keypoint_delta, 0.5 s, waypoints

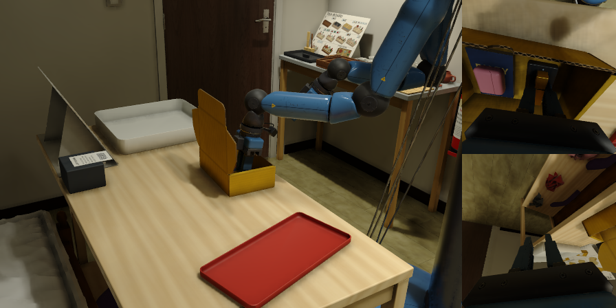R 228 541 1587, -59 78 21, -34 0 -94, 26. L 35 627 1296, -18 98 -9, 42 0 -91, 19. Base. Camera 663, 0 40 92, 100 0 0

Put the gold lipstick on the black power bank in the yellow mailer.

R500500500 L500501500505500489494500512 B500500500
